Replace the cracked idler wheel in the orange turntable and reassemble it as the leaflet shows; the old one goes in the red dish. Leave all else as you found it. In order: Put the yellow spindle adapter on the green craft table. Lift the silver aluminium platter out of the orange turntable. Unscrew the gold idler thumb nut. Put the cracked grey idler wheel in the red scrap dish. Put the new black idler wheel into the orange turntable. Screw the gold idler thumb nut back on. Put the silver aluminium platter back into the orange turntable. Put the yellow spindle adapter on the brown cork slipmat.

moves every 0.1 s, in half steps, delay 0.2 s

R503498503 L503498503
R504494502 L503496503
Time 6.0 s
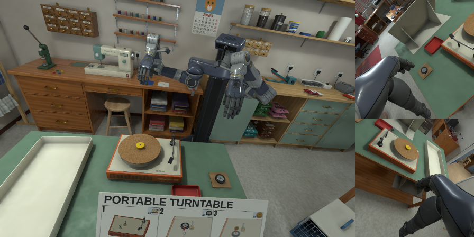C534 R468595488500600500483500401096t515488623i521606624m504606625r487607622l472604602e474599567 L570587412500600500517500599096t515512623i521394624m504394625r487393622l472396602e637580456

R503486500e499488498 L503486503e497488500
R503474500e499474498 L503472503e499474498
R503462503e500464500 L503462503e500462500
R503452503e500456497 L504454502e497456503
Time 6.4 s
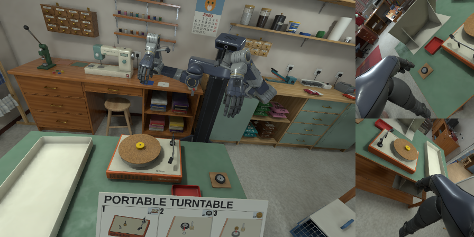C534 R468592488501600500483500401096t515488623i521606624m504606625r487607622l472604602e474596566 L570584412500600500517500599096t515512623i521394624m504394625r487393622l472396602e637577456

R503446503e499452493 L503446500e493454504
R503448500e499452496 L501448502e494454502
R501454502e499456498 L503456503e498456501
R503460503e500462500 L504462502e500462500
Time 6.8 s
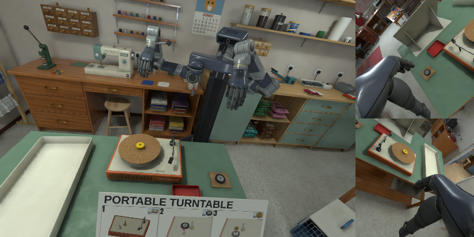C534 R468581488500600500483500401096t515488623i521606624m504606625r487607622l472604602e474586566 L570573412500600500517500599096t515512623i521394624m504394625r487393622l472396602e637567457

R503460503e499462498 L504460502e497464500
R501458502e499460498 L504458502e497462500
R501458502e499460498 L501458502e497460500
R504458502e499460498 L501460502e500458500
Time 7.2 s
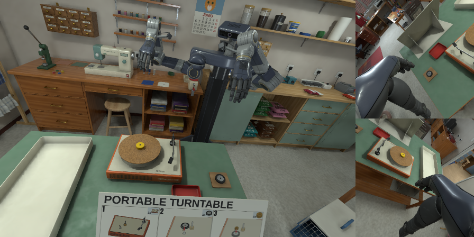C534 R468572488501600500483500401096t515488623i521606624m504606625r487607622l472604602e474577566 L570565412500600500517500599096t515512623i521394624m504394625r487393622l472396602e637558457

R504456502e499458498 L503458503e500458500
R503456503e499458498 L504456502e500458500
R503454503e499456498 L504454502e497456500
R503454503e499456498 L503456503e497456500
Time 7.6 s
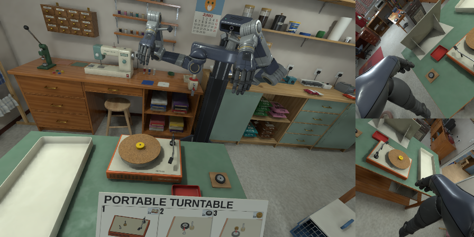C534 R468563488501600500483500401096t515488623i521606624m504606625r487607622l472604602e474568566 L570555412500600500517500599096t515512623i521394624m504394625r487393622l472396602e637549457

R503460500e500460500 L503460503e502460499
R503472500e500470503 L503472503e503468497
R503484503 L504484502e500482497
hold
